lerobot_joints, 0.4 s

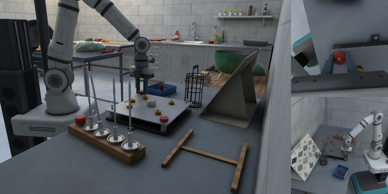R joints -8 9 126 0 46 122, 445 52 50, 0 0 -100, 91 -41 0, 29. Torso joints 377. Base. Camera 565 -950 356, -9 94 -31, 99 10 1
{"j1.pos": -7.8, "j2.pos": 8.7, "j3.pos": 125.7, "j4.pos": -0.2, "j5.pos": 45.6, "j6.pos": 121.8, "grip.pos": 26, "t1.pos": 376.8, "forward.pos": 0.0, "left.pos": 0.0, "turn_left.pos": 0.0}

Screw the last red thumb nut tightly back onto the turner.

{"j1.pos": -7.7, "j2.pos": 8.8, "j3.pos": 125.6, "j4.pos": -0.1, "j5.pos": 45.7, "j6.pos": 157.6, "grip.pos": 0, "t1.pos": 376.8, "forward.pos": 0.0, "left.pos": 0.0, "turn_left.pos": 0.0}
